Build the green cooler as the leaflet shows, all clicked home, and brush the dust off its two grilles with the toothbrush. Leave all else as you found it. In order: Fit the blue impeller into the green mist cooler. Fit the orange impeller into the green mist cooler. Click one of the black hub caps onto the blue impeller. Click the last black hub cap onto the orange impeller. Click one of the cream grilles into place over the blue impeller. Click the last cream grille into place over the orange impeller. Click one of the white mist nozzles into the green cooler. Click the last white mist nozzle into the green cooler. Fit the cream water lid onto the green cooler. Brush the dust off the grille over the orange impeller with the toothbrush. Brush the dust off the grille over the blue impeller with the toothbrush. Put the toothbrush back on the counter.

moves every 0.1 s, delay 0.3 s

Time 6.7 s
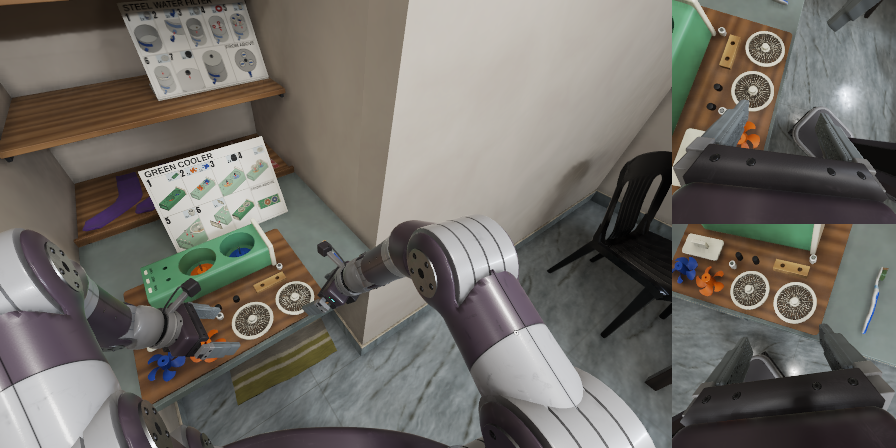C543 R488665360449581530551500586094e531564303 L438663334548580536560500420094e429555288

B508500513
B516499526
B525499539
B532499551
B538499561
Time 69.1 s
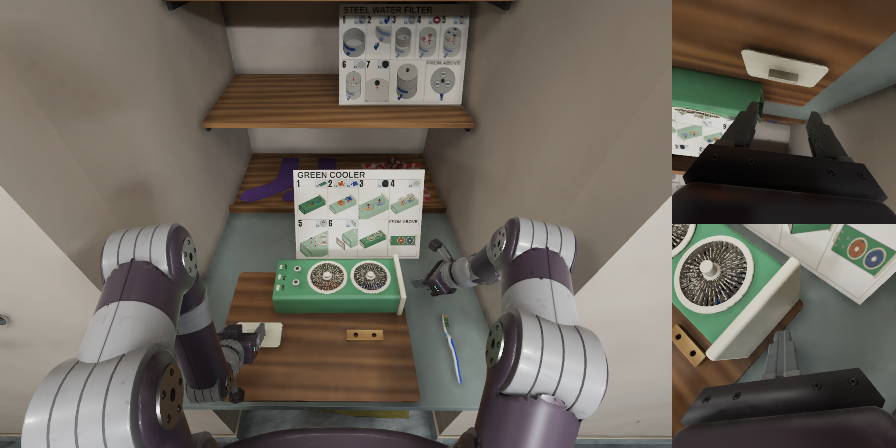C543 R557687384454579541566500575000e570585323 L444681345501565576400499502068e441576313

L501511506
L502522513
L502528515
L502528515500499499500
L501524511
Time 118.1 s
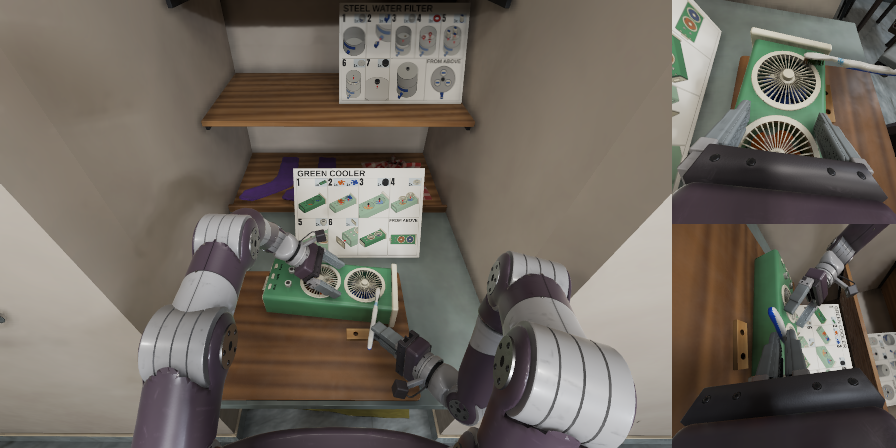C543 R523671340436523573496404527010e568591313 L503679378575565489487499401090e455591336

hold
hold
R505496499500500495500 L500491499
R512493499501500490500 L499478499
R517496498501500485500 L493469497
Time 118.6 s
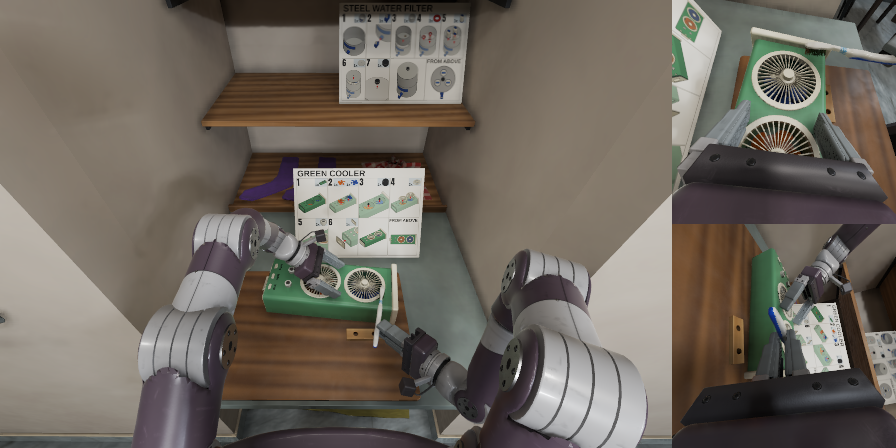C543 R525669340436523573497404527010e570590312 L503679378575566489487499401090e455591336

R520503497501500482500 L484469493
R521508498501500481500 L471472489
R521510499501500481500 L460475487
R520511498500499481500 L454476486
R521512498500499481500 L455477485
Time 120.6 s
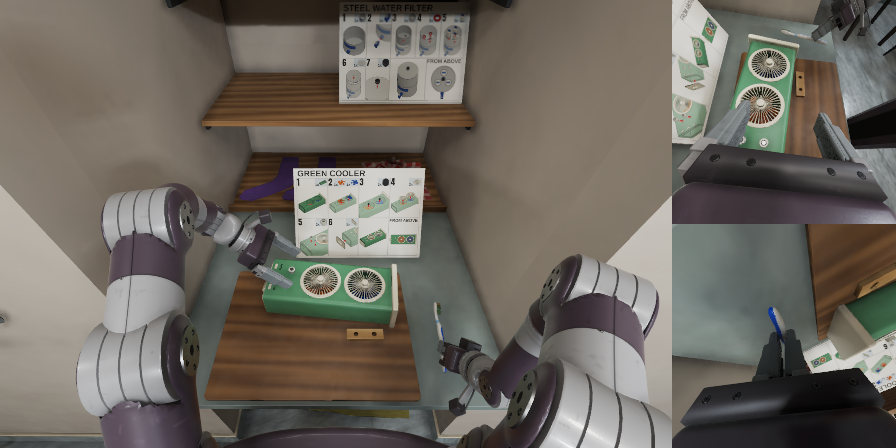C543 R569692337493577564405476519010e573578299 L474653369575566490487500401089e439569324

R508509499498499493500
R503509499
R501508499
R500505499
R500501499500500500518
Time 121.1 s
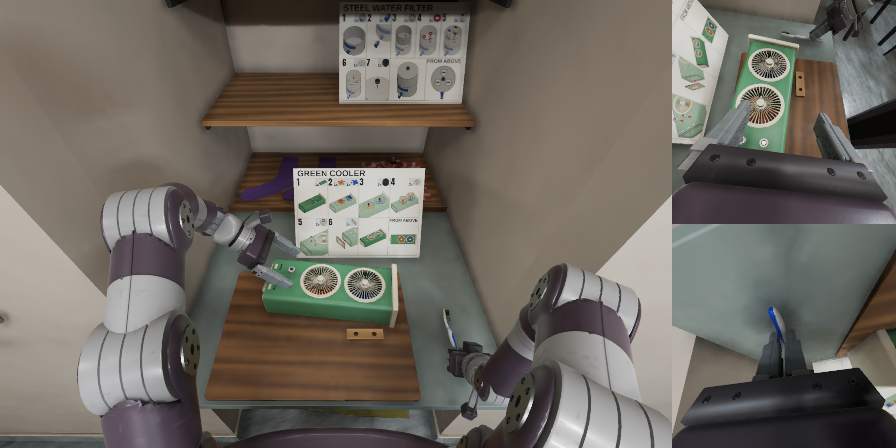C543 R578698336509580559401500514010e571583299 L474653369575566490487500401089e439569324

hold
R499499499
hold
R500498499
R500489497
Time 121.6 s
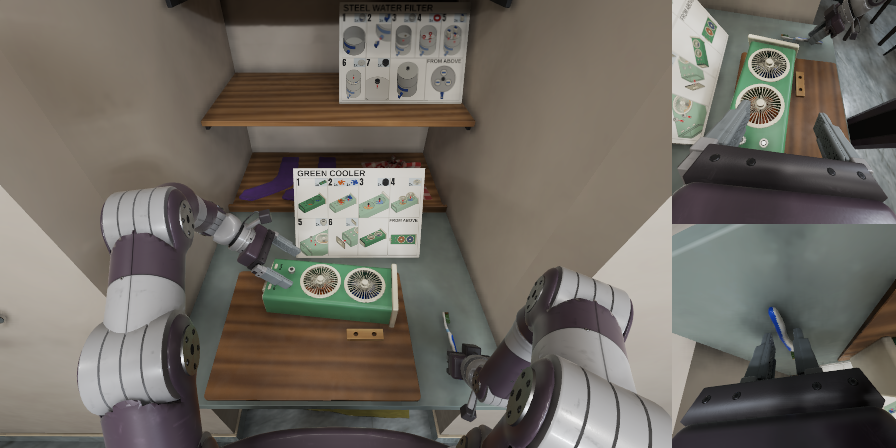C543 R578701336509581558401501514028e571585300 L474653369575566490487500401089e439569324

R499479496
R499473495
R499470494
R499466494
R499462494
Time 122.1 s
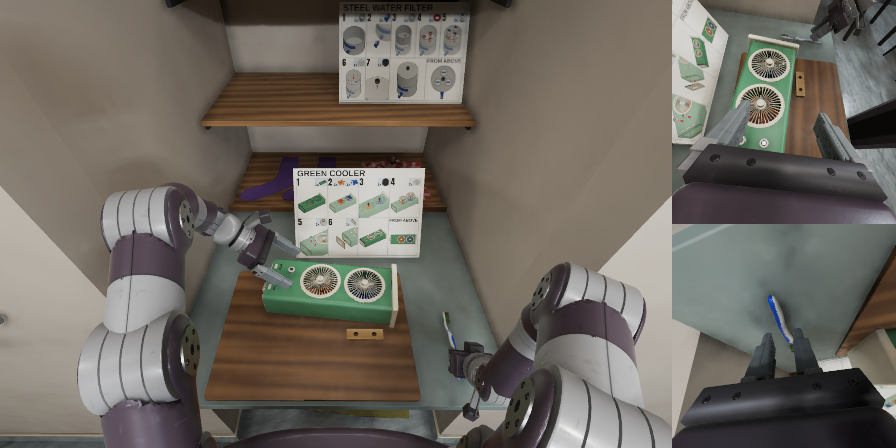C543 R577695334509581558401501514028e570580298 L474653369575566490487500401089e439569324

R500466494e493468486 Le500499500
R500474495e497476493 Le500500501
R500485498e498487496
Re499496498
hold
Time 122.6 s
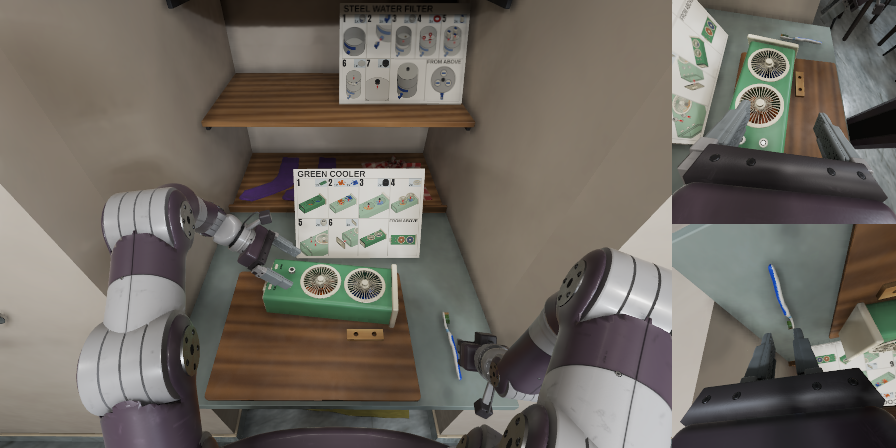C543 R577677331509581558401501515028e565562288 L474654369575566490487500401089e439570324

hold
hold
hold
hold
hold
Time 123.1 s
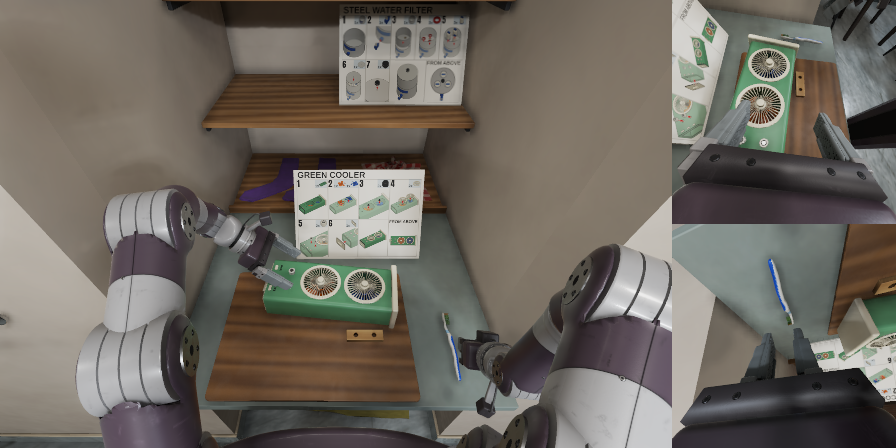C543 R577676331509581558401501514028e565561287 L474655369575566490487500401089e439570324

hold
hold
hold
hold
hold
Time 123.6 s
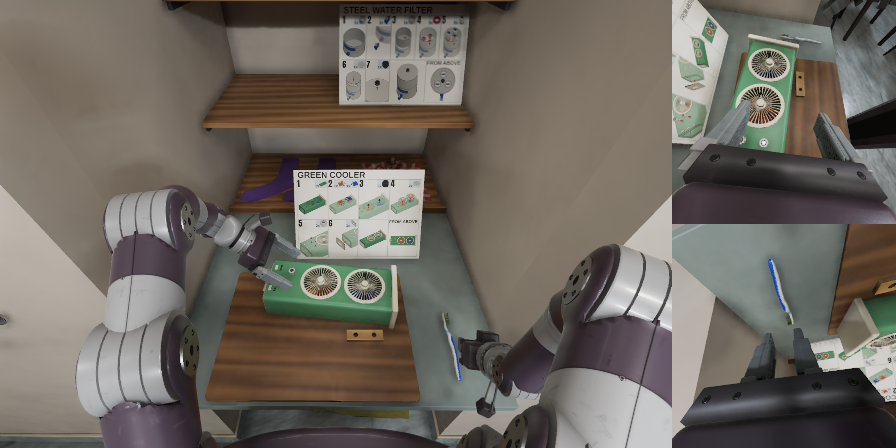C543 R577676331509581558401501514028e565561288 L474655369575566490487500401089e439570324

done
